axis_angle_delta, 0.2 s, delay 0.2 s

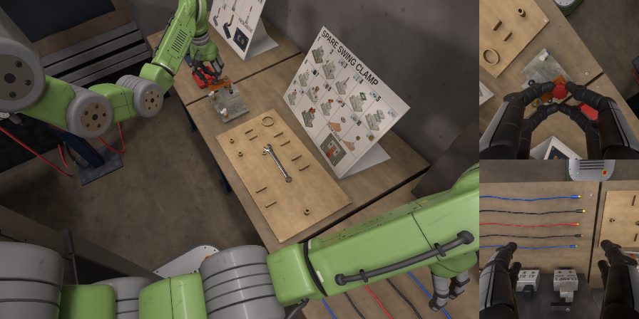R 560 -320 270, 0 0 -100, 0 100 0, 126, tips 18 -74 147, 18 74 147, -18 74 147, -18 -74 147. L 500 484 155, 0 0 -100, -73 69 0, 15, tips 19 16 146, 18 -15 145, -18 -6 143, -18 7 143. Base. Camera 299 -316 817, 15 53 -83, 88 -46 -14

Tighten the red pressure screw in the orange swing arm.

right position: 0.1 0.0 0.0; rotation: -0.06 1.00 0.06 0.1
left position: 0.6 -1.7 -0.1; rotation: 0.01 0.00 -1.00 56.9; gripper: 0.2; thumb: -0.1 -0.3 0.0; index: 0.0 0.1 0.0; middle: 0.0 -0.6 0.2; ring: 0.0 0.6 0.2
base: 0.0 0.0 0.0
